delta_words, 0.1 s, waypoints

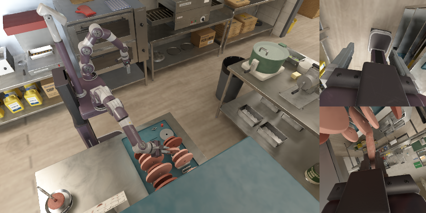R 45 1108 609, 74 63 24, -11 -25 96, 16. L -314 1110 1469, 0 100 0, 46 0 -89, 94. Base. Camera 1398, 0 75 67, 100 0 0

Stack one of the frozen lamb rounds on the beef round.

R left 12 up 4 near 15 tipaway 2 cw 4 tipright 3 close 16 L right 0 tipaway 0 B499500500
